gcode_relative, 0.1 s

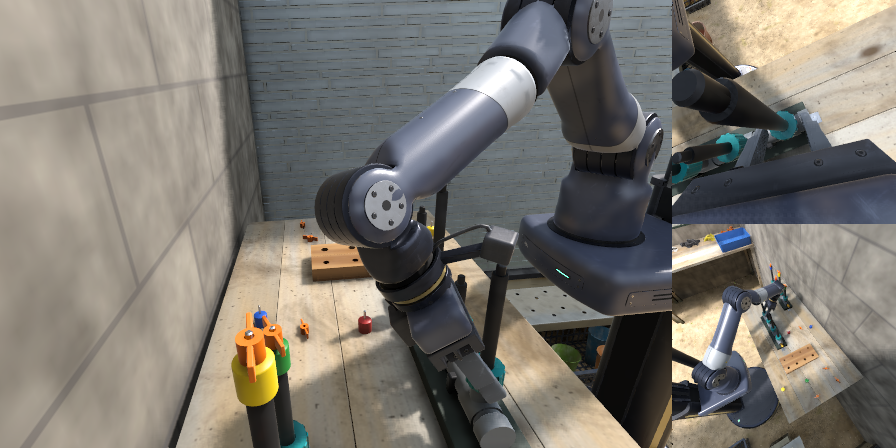R 455 344 98, -55 8 -83, 13 99 0, 49. Base. Camera 628 636 401, -7 -92 -39, -99 10 -4

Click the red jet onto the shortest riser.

G91 G1 X7.2 Y-0.4 Z11.4
